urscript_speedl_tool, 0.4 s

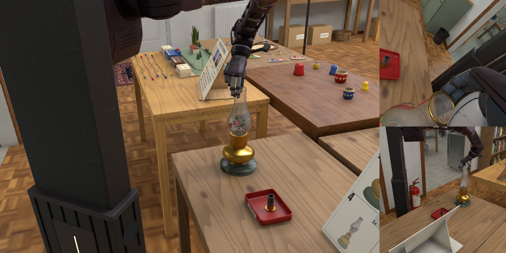R 142 396 1052, 0 100 0, -43 0 -90, 32, tips 12 16 104, 19 63 105, 5 59 105, -9 36 47, -18 35 43. Base. Camera 684, -2 44 90, 100 5 0

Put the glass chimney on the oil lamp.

speedl(in_tool([0.002, 0.002, 0.005, 0.00, 0.00, 0.00]), a=5)
rq_move(126)
set_thumb([-0.010, -0.096, 0.030])
set_index([0.003, 0.060, 0.013])
set_middle([0.000, 0.047, 0.013])
set_ring([0.000, 0.000, 0.000])
set_little([0.000, 0.000, 0.000])
set_base([0.000, 0.000, 0.000])
